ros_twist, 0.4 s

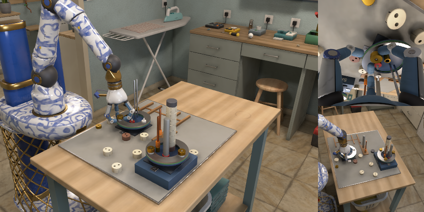R 403 112 891, 11 1 -99, 15 99 3, 37, tips 0 -26 133, 27 9 133, -22 13 132. Base. Camera 1228 -717 1538, -53 72 -45, 80 60 1

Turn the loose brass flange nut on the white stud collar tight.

twist: {linear: {x: -0.054, y: -0.011, z: -0.002}, angular: {x: 0.00, y: 0.00, z: 0.00}}
gripper: {position: 0.036}
thumb: {thumb_x: 0.000, thumb_y: 0.000, thumb_z: 0.000}
index: {index_x: -0.001, index_y: 0.001, index_z: -0.002}
middle: {middle_x: 0.000, middle_y: 0.000, middle_z: 0.000}
cmd_vel: {linear: {x: 0.000, y: 0.000}, angular: {z: 0.000}}
